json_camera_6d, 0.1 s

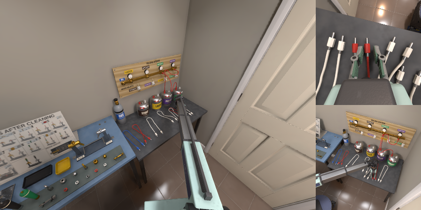R 316 129 1197, 41 86 30, -59 50 -63, 28. Head -4 38. Camera 865, 0 -79 -62
{"arm": {"position": [0.316, 0.129, 1.197], "rotation": [0.691, -0.084, -0.718, -0.594, 0.501, -0.630], "gripper": 0.028}, "head": [-0.063, 0.667]}

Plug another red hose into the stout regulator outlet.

{"arm": {"position": [0.318, 0.132, 1.198], "rotation": [0.691, -0.084, -0.718, -0.594, 0.501, -0.630], "gripper": 0.028}, "head": [-0.066, 0.668]}
